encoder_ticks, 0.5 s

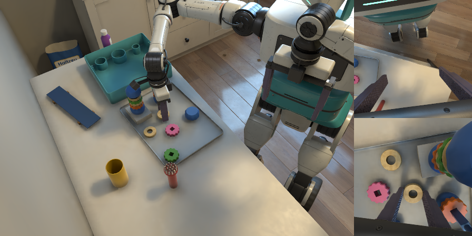R joints 10 87 -17 118 -96 85 -114, 344 -423 25, 0 0 -100, -61 -79 0, 47. L joints 117 16 -75 104 -58 103 -84, 305 16 294, 0 0 -100, 0 100 0, 128. Torso joints 286. Base. Camera 915 126 946, -49 -41 -77, -57 82 -7
2164,3035,1851,3389,956,3017,755,47,3383,2227,1191,3236,1386,3219,1091,128,286,0,0,2048

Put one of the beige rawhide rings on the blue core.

2228,3159,1901,3398,1115,3061,730,37,3382,2228,1190,3240,1385,3217,1093,128,288,0,0,2048
